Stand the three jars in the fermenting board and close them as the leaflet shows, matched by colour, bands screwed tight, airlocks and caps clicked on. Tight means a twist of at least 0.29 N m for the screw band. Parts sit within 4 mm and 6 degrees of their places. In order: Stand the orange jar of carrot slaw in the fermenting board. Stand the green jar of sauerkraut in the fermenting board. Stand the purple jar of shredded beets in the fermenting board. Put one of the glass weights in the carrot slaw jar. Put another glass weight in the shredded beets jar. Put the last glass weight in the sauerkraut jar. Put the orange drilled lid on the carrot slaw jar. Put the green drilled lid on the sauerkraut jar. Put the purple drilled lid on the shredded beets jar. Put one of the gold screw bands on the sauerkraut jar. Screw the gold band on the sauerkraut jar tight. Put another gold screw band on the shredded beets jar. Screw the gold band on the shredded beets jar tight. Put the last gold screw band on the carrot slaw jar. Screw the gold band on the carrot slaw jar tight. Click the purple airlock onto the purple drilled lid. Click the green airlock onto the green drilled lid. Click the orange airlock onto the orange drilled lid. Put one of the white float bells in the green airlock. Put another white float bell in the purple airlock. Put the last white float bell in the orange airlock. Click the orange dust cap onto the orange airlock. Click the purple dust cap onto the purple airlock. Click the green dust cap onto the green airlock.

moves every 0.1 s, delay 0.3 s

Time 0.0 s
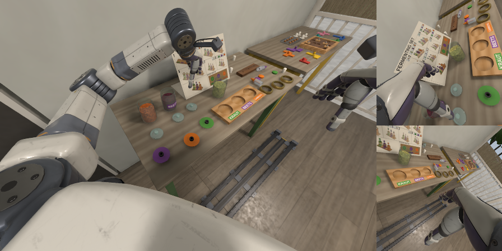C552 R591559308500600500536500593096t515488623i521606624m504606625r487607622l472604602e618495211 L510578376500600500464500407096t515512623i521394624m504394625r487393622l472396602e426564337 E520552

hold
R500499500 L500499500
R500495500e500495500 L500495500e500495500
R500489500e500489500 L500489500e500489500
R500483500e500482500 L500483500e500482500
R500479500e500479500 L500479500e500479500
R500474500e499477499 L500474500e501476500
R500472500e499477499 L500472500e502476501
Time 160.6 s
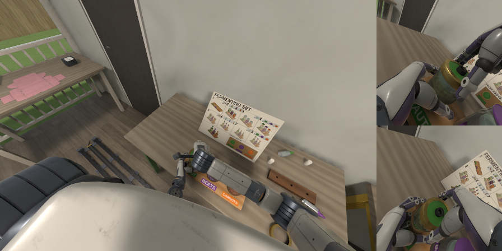C552 R513661322499600501510499600096t514490623i524605625m507605625r490540563l478540556e584622255 L511677321580534550553500415096t515510623i524396625m506394625r490459562l479461556e425630233 E520552

R499475500r500500502 L466500478r500500502l501501503e466484492
R499474500r500500502 L459495474r500500502e460479491
R499482500l500500501 L464479477e462475485
R500493500 L476462485e471475480
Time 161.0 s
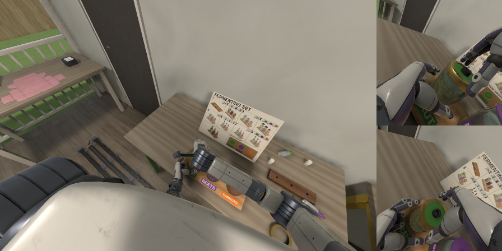C552 R513655322499600501510499600096t515489623i524605625m506605625r490541565l479539559e583622256 L504677317580534550553500415096t515510623i524396625m506395626r490459564l479461558e418627231 E520552

L489449493r500501501e481478478
L497447498e489482480
L501453500e494487485
L501465500
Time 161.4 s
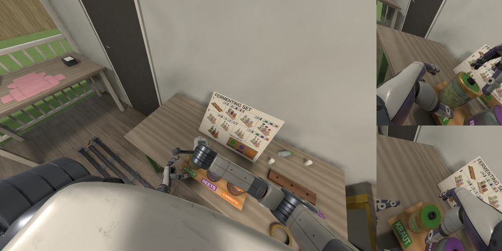C552 R514650322499600501510499600096t515489623i524605625m506605625r490541566l479538560e584621258 L493665310580535550553500415096t515511623i524396625m506395626r490459565l479461559e406617224 E520552

L500481500
hold
L500499501
hold
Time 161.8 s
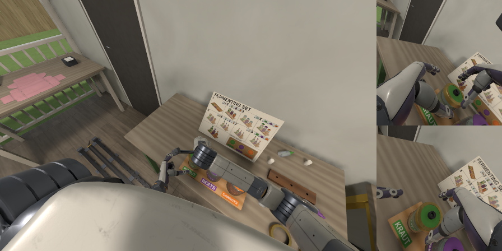C552 R513651322499600501510499600096t515489623i524605625m506605625r490541566l479538560e584621258 L493650310580534550553500415096t515511623i524396625m506395626r490460566l479461559e404613219 E520552

hold
B499496500
B495484500
B491469499
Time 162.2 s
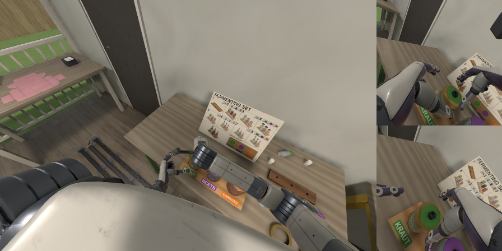C552 R513651322499600501510499600096t515489623i524605625m506605625r490541566l479538560e583621258 L493650310580534550553500415096t515511623i524396625m506395626r490460566l479461559e404613219 E520552

R504499497500500500500 B489460499
B490461499
B493473500
hold
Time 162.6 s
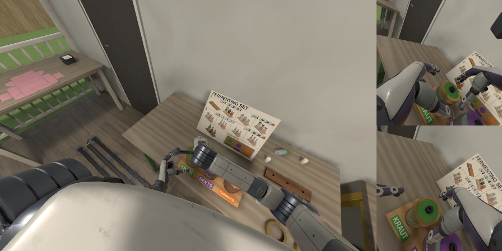C552 R514651322499600500510500600096t515489623i524605625m506605625r490541566l479538560e585621257 L493650310580534550553500415096t515511623i524396625m506395626r490460566l479461559e405613219 E520552

R492501505
hold
hold
hold
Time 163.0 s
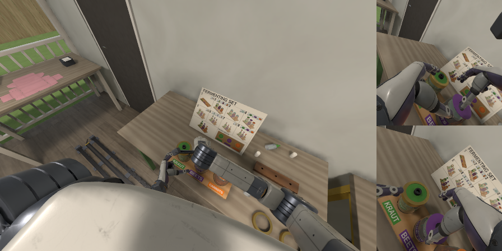C552 R513650323499600501510499600096t515489623i524605625m506605625r490541566l479538560e582621259 L492650310579534550553500415096t515511623i524396625m506395626r490460566l479461559e403613220 E520552

hold
hold
hold
hold
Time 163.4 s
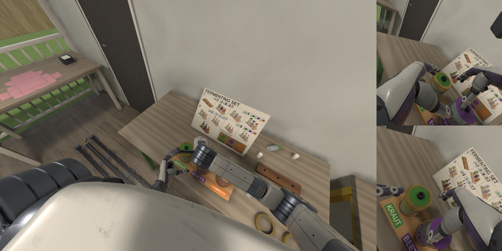C552 R513650323499600501510500600096t515489623i524605625m506605625r490541566l479538560e582621259 L493650310580534550553500415096t515511623i524396625m506395626r490460566l479461559e403613220 E520552

hold
L501500499
E495500
E475500
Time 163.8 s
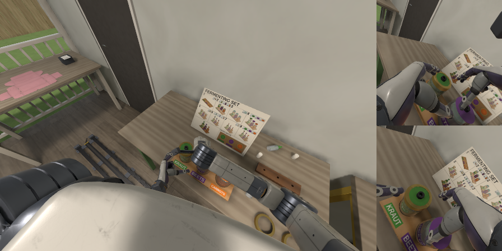C552 R514651322499600500510500600096t515489623i524605625m506605625r490541566l479538560e584621258 L493650310580534550553500415096t515511623i524396625m506395626r490460566l479461559e405613219 E520552

E447499
E426499
E425499
E445499
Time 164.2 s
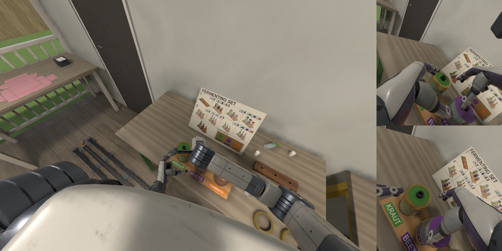C552 R503651323499600500498500600096t515489623i524605625m506605625r490541566l479538560e580621268 L484650308573534559563500422096t515511623i524396625m506395626r490460566l479461559e406613208 E513552

hold
hold
hold
hold
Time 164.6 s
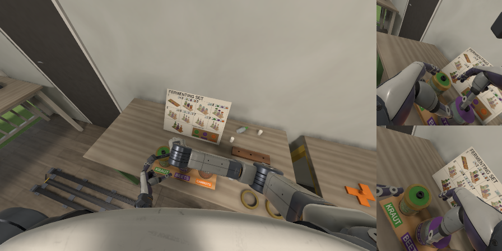C552 R482651321499600500475500597096t515489623i524605625m506605625r490541566l479538560e569621285 L467650302558534574579500438096t515511623i524396625m506395626r490460566l479461559e414613187 E500552

hold
hold
R502488499500499500500
R506477497500498500500
R521474492500492500500
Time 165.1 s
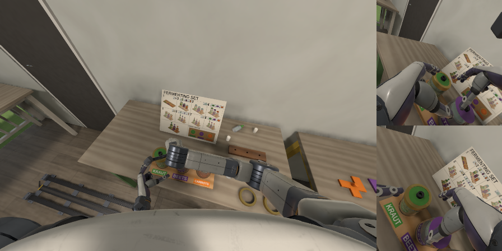C552 R481651321499600500475500597096t515489623i524605625m506605625r490541566l479538560e569621285 L466650302557534574579500439096t515511623i524396625m506395626r490460566l479461559e414613186 E500552

R537481485500486500500
R550491480500482500500e565485491
R554500477500480500500e573479484 L502499500
R555508477500479500500
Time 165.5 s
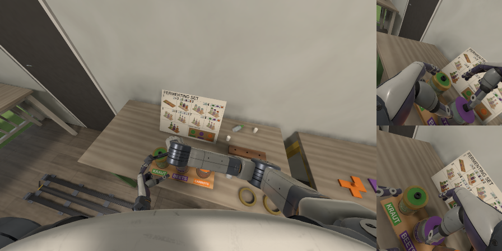C552 R487643319499600500468499595096t515489623i524605625m506605625r490541566l479538560e578618285 L466650302558534574579500439096t515511623i524396625m506395626r490460566l479461559e415613186 E500552

R554511477499479500500
R553512478499480500500
R553513478499479499500
R554514477500479500500
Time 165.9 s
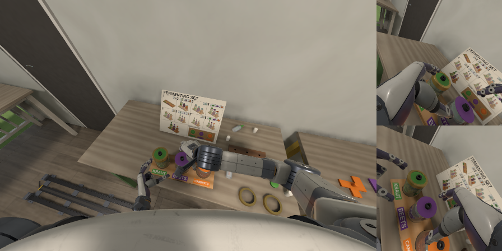C552 R507643310499600501443499582096t515489623i524605625m506605625r490541566l479538560e606609276 L466650302558534574579500439096t515511623i524396625m506395626r490460566l479461559e414613186 E500552

R554513477500479500500
R554513477499480500500
R554513478499480500500
R553513479499480500500
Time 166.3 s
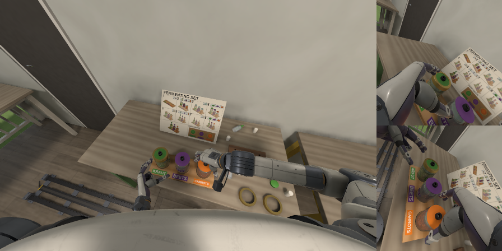C552 R531649299500600500420500560096t515489623i524605625m506605625r490541566l479538560e629590261 L466650302558534574579500439096t515511623i524396625m506395626r490460566l479461559e414613186 E500552

R551513479500480500500
R548514480500481500500
R546515482500483500500
R545517482500483500500
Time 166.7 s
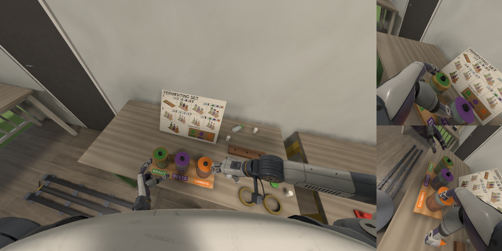C552 R552654290500600499407500536096t515489623i524605625m506605625r490541566l479538560e640569249 L466650302558534574579500439096t515511623i524396625m506395626r490460566l479461559e414613186 E500552

R545521482500482500500
R542528482500483500500
R536537484500485500500
R526541488500489500500
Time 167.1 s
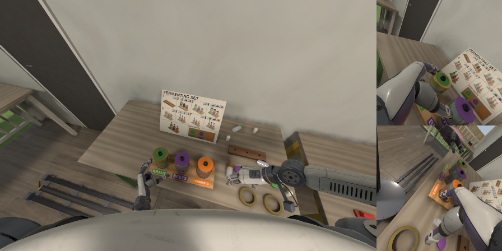C552 R568659284500600500401500517096t515489623i524605625m506605625r490541566l479539560e642560242 L466650302557534574579500439096t515511623i524396625m506395626r490460566l479461559e414613186 E500552

R514538494
R505528498500497500500e496516513
R501514500
hold
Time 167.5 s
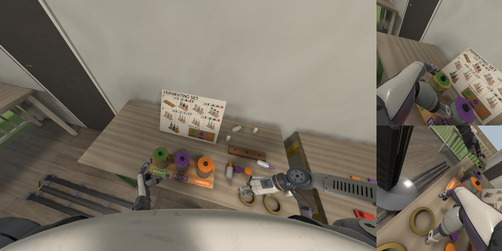C552 R580674278500600500400500499096t515489623i524605625m506605625r490541566l479538560e641565244 L466650302557534574579500439096t515511623i524396625m506395626r490460566l479461559e414613186 E500552

R500500499
hold
R500501500
R499510501
